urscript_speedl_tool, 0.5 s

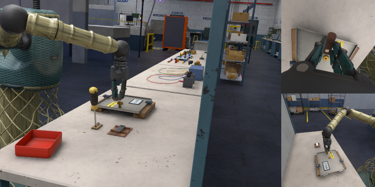R -86 363 1386, 0 100 0, -96 0 28, 23. Camera 466, 2 24 97, 100 -7 0

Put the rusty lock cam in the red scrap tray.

speedl(in_tool([0.187, 0.096, -0.043, -0.01, 0.01, 0.00]), a=5)
rq_move(255)
